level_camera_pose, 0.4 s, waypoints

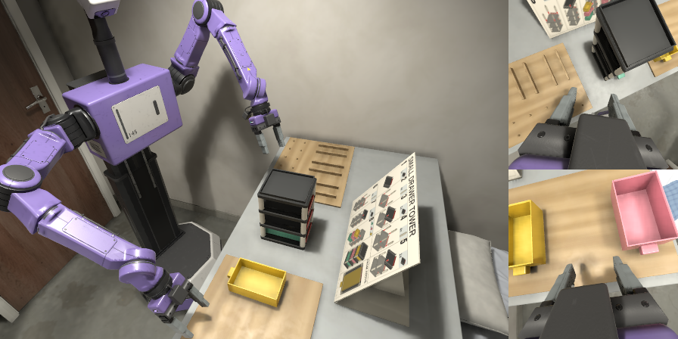R -204 759 361, 53 83 -20, -37 1 -93, 72. L 28 583 867, 27 88 -40, -83 0 -56, 60. Base. Camera 821, -4 62 79, 100 7 0
R449690340553583480463501407072 L507646467527588460417500444060 B500500500

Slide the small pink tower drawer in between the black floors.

R438690315553582479463500407072
